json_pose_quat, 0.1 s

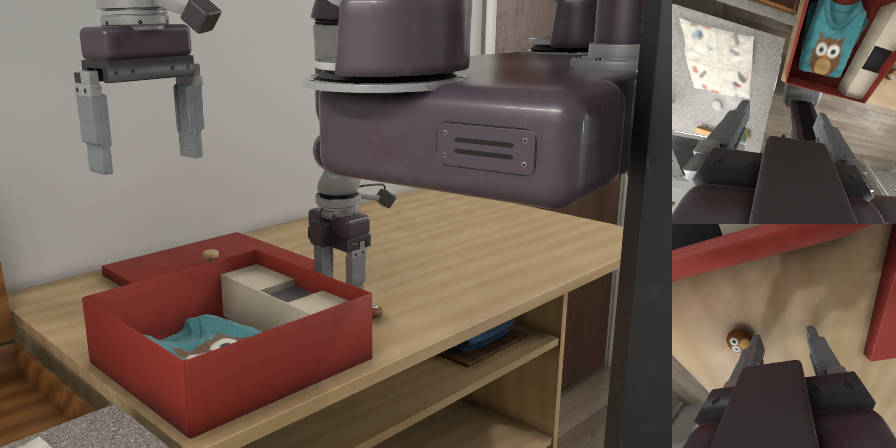R 421 -181 30, 1 -1 -100, 99 -17 1, 62. L 328 227 321, -1 0 -100, -8 -100 0, 93. Base. Camera -289 669 456, 62 -73 -28, -77 -64 -2
{"right": {"position": [0.421, -0.181, 0.030], "rotation": [0.006, 0.764, 0.645, 0.000], "gripper": 0.062}, "left": {"position": [0.328, 0.227, 0.321], "rotation": [0.001, -0.999, 0.039, 0.004], "gripper": 0.093}, "base": [0.000, 0.000, 0.000]}

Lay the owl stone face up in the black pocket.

{"right": {"position": [0.418, -0.181, 0.048]}}
